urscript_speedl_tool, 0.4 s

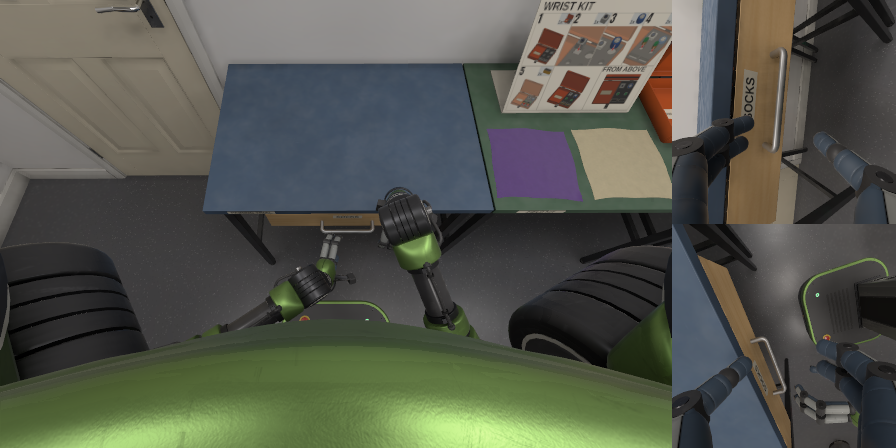R 134 694 260, 0 100 0, -21 0 -98, 63, tips 0 -41 145, 12 40 147, -12 40 147. L -2 826 242, 26 55 79, 0 82 -57, 62, tips 0 38 146, 12 -38 147, -12 -43 146. Base. Head 0 69. Camera 895, 0 93 36, 100 0 0

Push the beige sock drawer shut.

speedl(in_tool([-0.001, 0.001, 0.000, 0.00, 0.00, 0.00]), a=5) # right
rq_move(126) # right
set_thumb([0.000, 0.000, 0.000]) # right
set_index([0.000, 0.000, 0.000]) # right
set_middle([0.000, 0.000, 0.000]) # right
speedl(in_tool([0.002, 0.010, -0.052, 0.00, 0.00, 0.00]), a=5) # left
rq_move(133) # left
set_thumb([0.000, 0.000, 0.000]) # left
set_index([0.000, 0.000, 0.000]) # left
set_middle([0.000, 0.000, 0.000]) # left
set_base([0.000, 0.000, 0.000])
set_head([0.00, 0.00])
